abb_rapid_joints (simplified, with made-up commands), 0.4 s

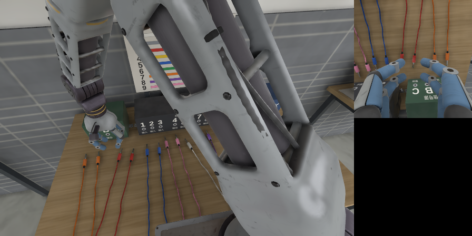R joints -42 36 107 3 39 -49, 633 359 140, -5 1 -100, 2 100 0, 32, tips 18 -24 147, 18 24 147, -18 24 147, -18 -24 147. Torso joints 486. Base. Head -10 47. Camera 251 176 637, 67 -12 -73, -17 -99 0
MoveAbsJ [-41.7,35.6,107.3,3.2,38.9,-49.5], v10, fine, tool0;
g_MoveTo 31.8;
Set_thumb [18.4,-23.9,146.9];
Set_index [18.4,23.9,146.7];
Set_middle [-18.4,23.9,146.7];
Set_ring [-18.4,-23.6,146.7];
Set_torso [485.7];
Set_base [0.0,0.0,0.0];
Set_head [-9.8,46.8];

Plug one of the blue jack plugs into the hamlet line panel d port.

MoveAbsJ [-32.3,32.3,118.1,3.0,31.8,-58.7], v300, fine, tool0;
g_MoveTo 32.0;
Set_index [18.4,24.2,146.8];
Set_middle [-18.4,24.2,146.8];
Set_ring [-18.4,-24.4,146.8];
Set_base [0.0,-0.1,0.0];
